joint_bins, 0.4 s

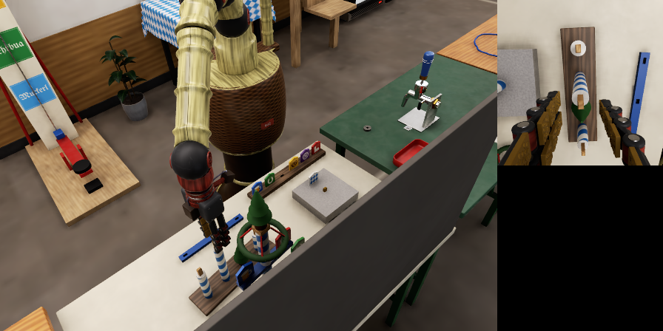R joints 39 45 19 60 0 56 40, 612 -467 227, -1 0 -100, -98 -19 1, 46. Torso joints 277. Base. Camera 1168 -638 1012, -63 34 -69, 56 82 -10

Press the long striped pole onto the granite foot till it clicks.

128 138 133 125 128 116 128 89 128 128 128 128
